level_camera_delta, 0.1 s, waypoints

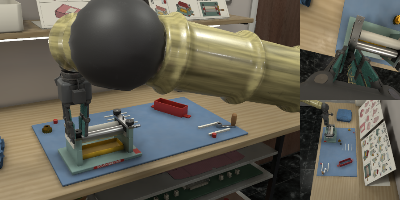R -195 422 838, 0 100 0, 88 0 47, 22. Base. Camera 562, 1 37 93, 100 -3 0

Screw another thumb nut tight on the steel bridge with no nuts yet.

R500500499500499500513 B500500500
